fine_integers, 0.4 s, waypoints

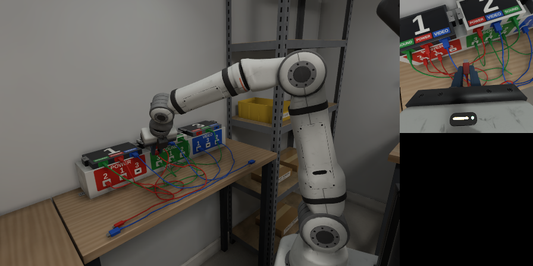R 607 -17 159, 48 -35 -80, -58 -81 1, 15. Camera 94 611 481, 44 -84 -31, -89 -45 -5
60652,-1659,15937,26723,-8572,8767,1479

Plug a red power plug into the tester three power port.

67892,1171,8489,28201,-5454,9190,0
